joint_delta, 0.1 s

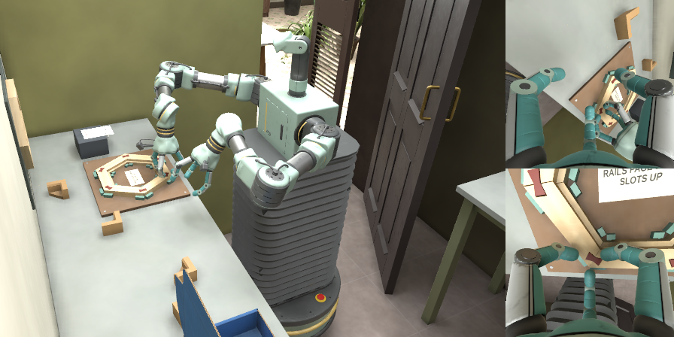R joints 101 30 -97 105 -112 91 -7, 502 -83 42, 10 14 -98, -57 -80 -17, 36, tips 0 -26 133, 22 13 133, -22 13 133. L joints 95 36 -79 132 -150 111 58, 487 97 120, 57 -15 -81, 82 5 57, 83, tips 0 49 146, 43 -25 146, -43 -25 147. Torso joints 261. Base. Camera 900 1310 1013, -40 -74 -55, -89 45 5

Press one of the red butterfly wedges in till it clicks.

R513500504496511511491502t500499500i501501500m499501500 L500500500500500500500499t500500500i500500500m500500500 B500500500
